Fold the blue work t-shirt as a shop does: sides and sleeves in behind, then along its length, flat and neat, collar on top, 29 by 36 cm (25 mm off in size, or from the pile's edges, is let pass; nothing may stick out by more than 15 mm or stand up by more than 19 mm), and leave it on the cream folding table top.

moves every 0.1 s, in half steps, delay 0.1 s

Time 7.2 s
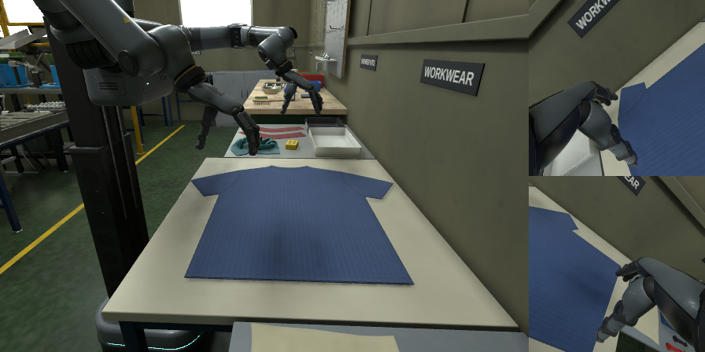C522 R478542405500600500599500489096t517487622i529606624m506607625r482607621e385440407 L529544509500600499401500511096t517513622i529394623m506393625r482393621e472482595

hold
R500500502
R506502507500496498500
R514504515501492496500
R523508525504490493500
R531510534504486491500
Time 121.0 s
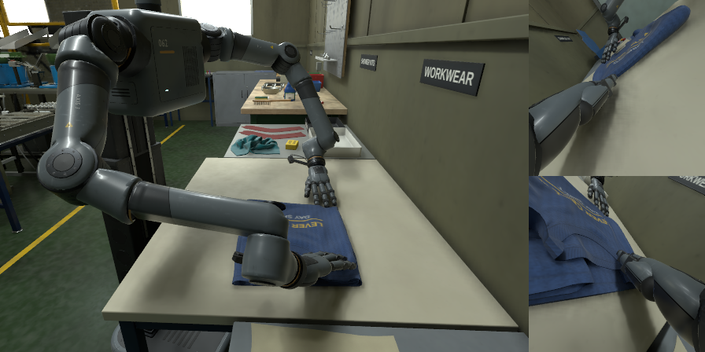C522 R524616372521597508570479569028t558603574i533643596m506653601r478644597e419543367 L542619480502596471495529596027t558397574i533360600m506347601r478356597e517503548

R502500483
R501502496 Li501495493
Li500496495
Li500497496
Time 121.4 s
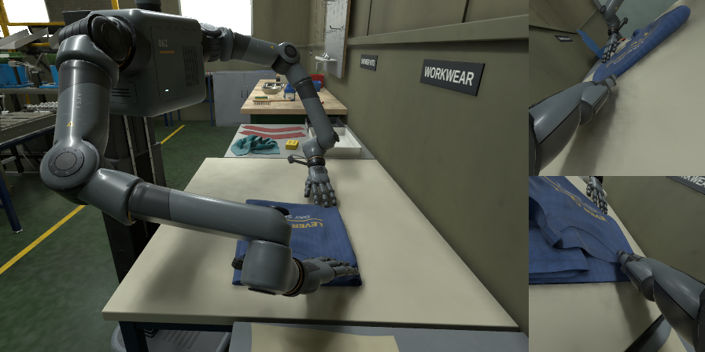C522 R524616368521597508570479568028t558603574i533643596m506653602r478644597e420543367 L542619480502596471495529596027t558397574i533360600m506347601r478356597e517504548

R500498500 L500500500i500501500m500506506
R500484498 L499482502
R499470496 L499462504504500501500i500497496
R497466497 L497454503504500501500m500502502
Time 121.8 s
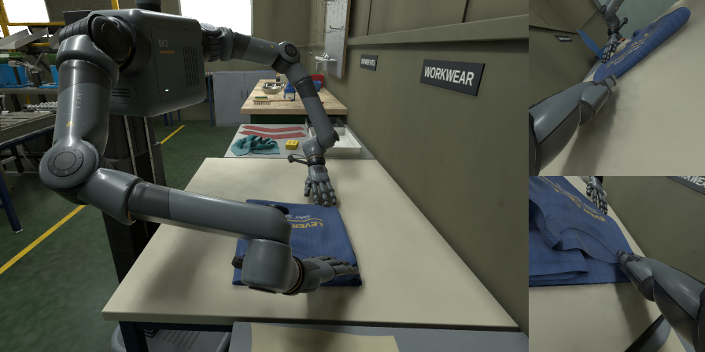C522 R524615368521597508570479568028t558603574i533643596m506653602r478644597e420543367 L542618480502596472495528596024t558397574i533362602m506350605r478356597e518502549

R496468499 L494456501504500501500m500496496
R498472500 L494464501504500501500m500495495
R496474501 L492470500504500501500
R489478507 L483480498i500501500m500498498
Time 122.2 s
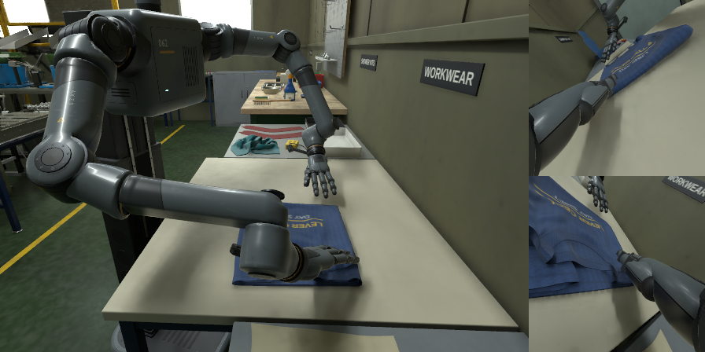C522 R524608368521597508570479568028t558603574i533643596m506653602r478644597e417540364 L541608481502597475494525597026t558397574i533360600m506349604r478356597e518492551

R479482513 L470484493i500497496
R461484526e454488488 L454486490502498500500
R447484537 L441488485
R438486544 L430490482500498500500
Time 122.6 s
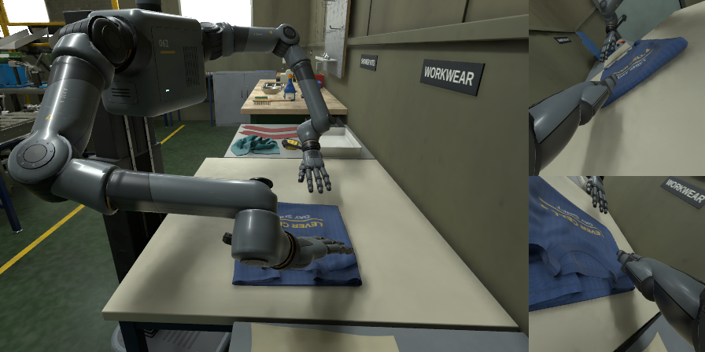C522 R519604371521597508570480568028t558603574i533643596m506653602r478644597e410538362 L535605480502597477494524597027t558397574i533361601m506347602r478356597e516488554

R437488546 L425492481500498502500i500501500
R439492547 L428494482i500497496
R443496547 L434498483500498500500
R449498543 L440500483500498500500
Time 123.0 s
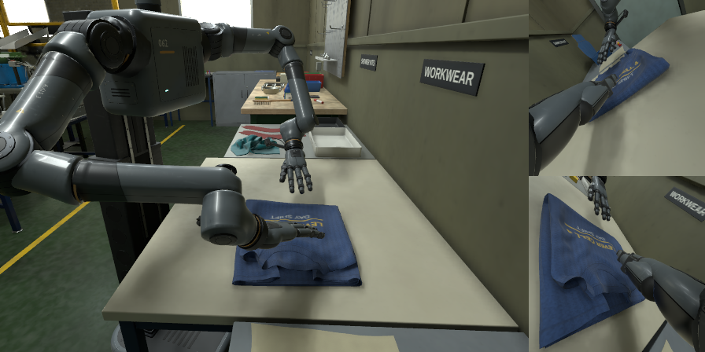C522 R506601381521597508570479568028t558603574i533643596m506653602r478644597e395535362 L519603476502597477492523597026t558397574i533362602m506347602r478356597e513490560

R454500540 L445500484500498500500
R458500539 L449500484500498500500
R458502539 L451500485i500501500
R460502540 L451500485500498500500
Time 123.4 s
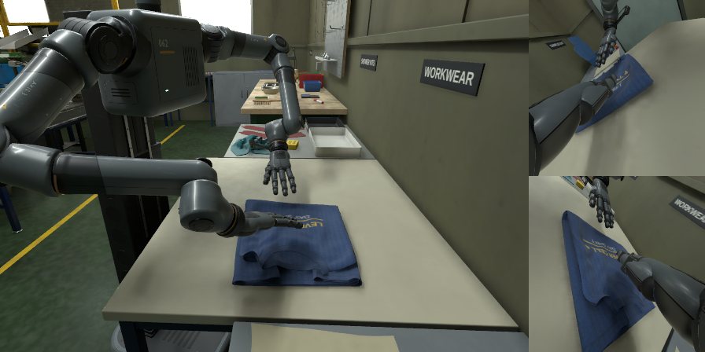C522 R495601390521597508570479568028t558603574i533643596m506653602r478644597e386533363 L507603473502598478490522597027t558397574i533360600m506347602r478356597e508497567

R462502540 L451502485i500497496
R462502540 L453502485500498500500
R463502542 L455500484502498500500
R465504541 L455502484
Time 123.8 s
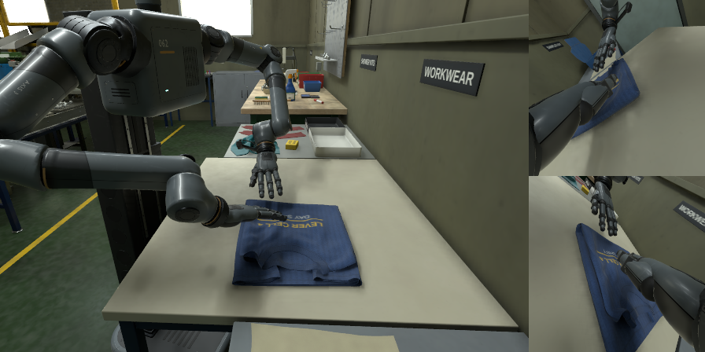C522 R487601399521597508570479569028t558603574i533643596m506653602r478644597e378531366 L496603469502598479489522597026t558397574i533361601m506347602r478356597e502506572

R468504539 L459502485e471542509
R481502523 L477500491
R494500508 L493500498i500501500
Li500497496
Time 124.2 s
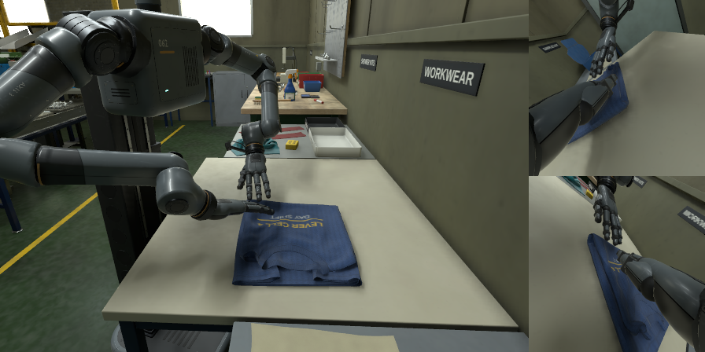C522 R480602406521597508570479569028t558603574i533643596m506653602r478644597e372531369 L489603467503598479488521597027t558397574i533360600m506347602r478356597e496514574

hold
hold
hold
R498500500 Li500501500
